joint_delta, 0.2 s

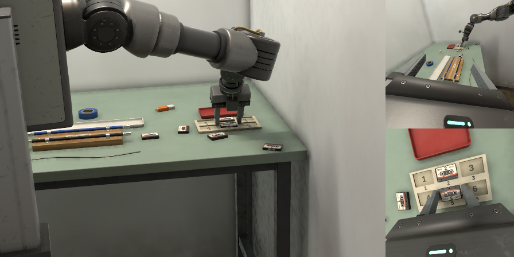R joints 20 70 -19 78 -61 -17 -97, 500 -653 24, 43 -5 -90, -13 -99 0, 55. L joints 31 30 -24 112 -53 9 -147, 502 52 227, 18 -98 -7, -93 -15 -34, 110. Torso joints 783. Camera -1234 -122 631, 92 -22 -33, -25 -97 -4

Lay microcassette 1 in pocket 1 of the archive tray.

R497501501501501501501500
